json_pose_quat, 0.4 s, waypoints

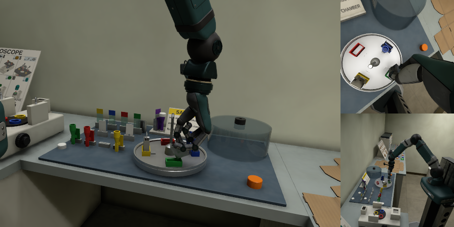R 370 -356 88, 1 65 -76, -9 -76 -65, 0, tips 35 58 112, 20 42 64, 6 52 119. Base. Camera -186 -270 313, 96 -12 -26, -10 -99 7
{"arm": {"position": [0.370, -0.356, 0.088], "rotation": [0.346, -0.937, 0.045, 0.011], "gripper": 0.000, "thumb": [0.035, 0.058, 0.112], "index": [0.020, 0.042, 0.064], "middle": [0.006, 0.052, 0.119]}, "base": [0.000, 0.000, 0.000]}

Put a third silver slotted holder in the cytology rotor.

{"arm": {"position": [0.370, -0.356, 0.100], "rotation": [0.347, -0.937, 0.045, 0.012], "gripper": 0.001, "thumb": [0.033, 0.058, 0.112], "index": [0.021, 0.042, 0.064], "middle": [0.002, 0.032, 0.106]}}
